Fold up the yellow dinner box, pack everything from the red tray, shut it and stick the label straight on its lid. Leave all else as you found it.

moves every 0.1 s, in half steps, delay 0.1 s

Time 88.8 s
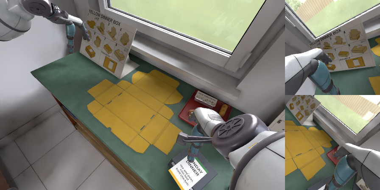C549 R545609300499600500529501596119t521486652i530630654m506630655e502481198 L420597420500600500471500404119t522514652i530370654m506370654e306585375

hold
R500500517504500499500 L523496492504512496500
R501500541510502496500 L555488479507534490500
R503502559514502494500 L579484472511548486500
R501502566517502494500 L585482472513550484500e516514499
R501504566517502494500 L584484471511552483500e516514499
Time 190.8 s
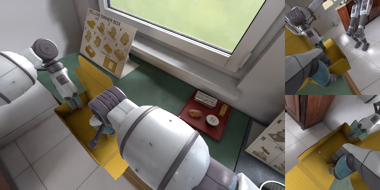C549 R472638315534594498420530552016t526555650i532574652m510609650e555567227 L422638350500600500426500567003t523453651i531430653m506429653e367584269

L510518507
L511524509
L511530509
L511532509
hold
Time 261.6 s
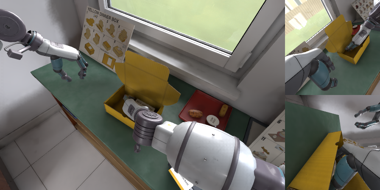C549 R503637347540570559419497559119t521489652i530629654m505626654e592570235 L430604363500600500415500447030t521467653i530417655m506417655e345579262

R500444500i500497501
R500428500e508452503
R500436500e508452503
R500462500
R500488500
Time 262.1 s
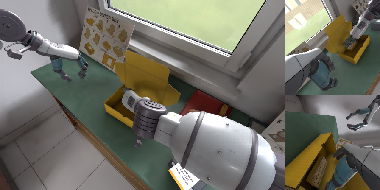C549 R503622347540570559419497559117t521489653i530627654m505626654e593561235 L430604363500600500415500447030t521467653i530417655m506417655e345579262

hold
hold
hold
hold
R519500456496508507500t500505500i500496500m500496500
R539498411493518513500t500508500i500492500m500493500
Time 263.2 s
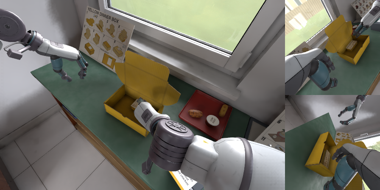C549 R520619321538582543436489576085t522505653i530610655m505610654e614562214 L430604363500600500415500447030t521467653i530417655m506417655e345579262

R605478438486532523500t500505500i500496500m500496500e563482410
R612476448487532524500t500503500i500499500m500499500e557480407
R613482464486534525500t500507500i500495500m500497500e550486411
R615490502486534525500t499500500i500499500m501500500e531488438
R612502539486532523500t499500500m500499500e514492472
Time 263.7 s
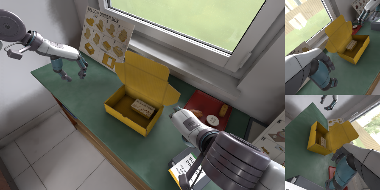C549 R544614308529592525460488591073t522511653i530604655m505605654e626559195 L430604362500600500415500447030t521467653i530417655m506417655e345579262

R607508563486530523500t500499500e504494493
R604510571489530523500e499498504
R603510573490530521500e493500516
R603512570490528521500e490502521
R600510567491526520500
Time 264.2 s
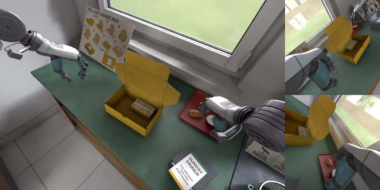C549 R574616323511599506491495599072t521512653i530604655m506604654e626558194 L430604363500600500415500447030t521467653i530417655m506417655e345579262

R590510563491524517500
R559508543494518511500
R527504521
hold
hold
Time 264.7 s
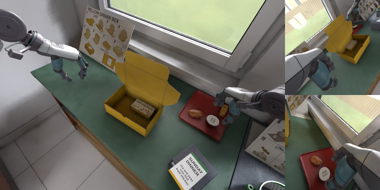C549 R590618334500600499507501600072t521512653i530604655m505604654e623559199 L430604363500600500415500447030t521467653i530417655m506417655e345579262

hold
hold
hold
hold
R492534503
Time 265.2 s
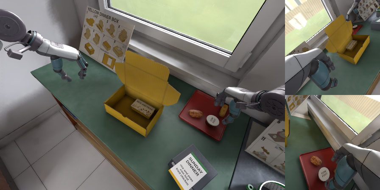C549 R590618334501600500507500600072t521512653i530604655m505604654e624559199 L430604363500600500415500447030t521467653i530417655m506417655e345579262

R486568506e490526513
R486574506e490524513
R493550504
R500536500
R501532499
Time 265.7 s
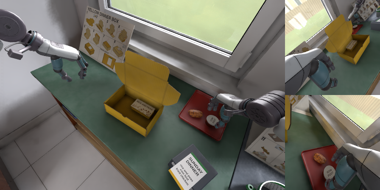C549 R587631335501600500507500600072t521512653i530604655m505604654e622564200 L430604363500600500415500447030t521467653i530417655m506417655e345579262

R500532500
R500532500
R500522500
hold
hold
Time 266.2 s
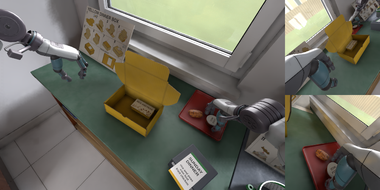C549 R588638335500600500507500600072t521512653i530604655m505604654e621567201 L430604363500600500415500447030t521467653i530417655m506417655e345579262

hold
Rt500502500i500498500m500498500
Rt500505500i500495500m500495500
Rt500505500
Rt500505500i500495500m500495500
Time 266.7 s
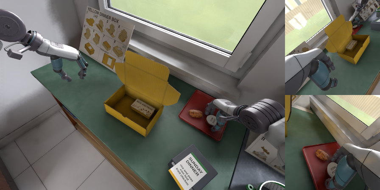C549 R588638335501600500507500600064t522516653i530600655m506600654e621567201 L430604363500600500415500447030t521467653i530417655m506417655e345579262

Rt500504500i500495500m500495500
Rt500504500i500495500m500495500
Rt500504500i500495500m500495500
Rt500504500i500495500m500495500
Rt500504500i500495500m500495500
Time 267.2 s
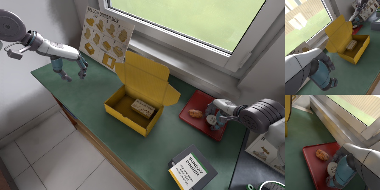C549 R588638335501600500507500600052t522521653i530593655m506594654e621567201 L430604363500600500415500447030t521467653i530417655m506417655e345579262

Rt500499500i500495500m500495500
Rt500502500i500498500m500499500
Rt500509499i500496499m500499499
Rt501517498i500493499m500498499
Rt501518497i500491498m500496499
R500496500t501517497i500489498m500493499
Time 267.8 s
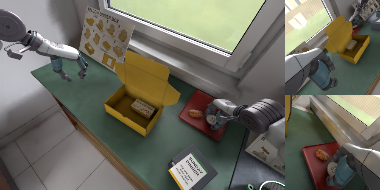C549 R588638335501600500507500600047t522524653i530590655m505592654e621567201 L430604363500600500415500447030t521467653i530417655m506417655e345579262

R500478500i500488497m501492498
R500454500
R500426500i499488498e507466499
R497410497e508458497
R482404487500496500500e510458493
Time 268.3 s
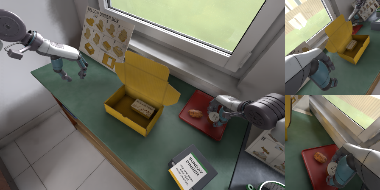C549 R588627335501600500507500600046t522524653i530589655m506591654e623561200 L430604363500600500415500447030t521467653i530417655m506417655e345579262

R461414474499490501500e511464486
R437446456499484501500
R420478442499480501500
R410500435497478500500
R410502435499476501500
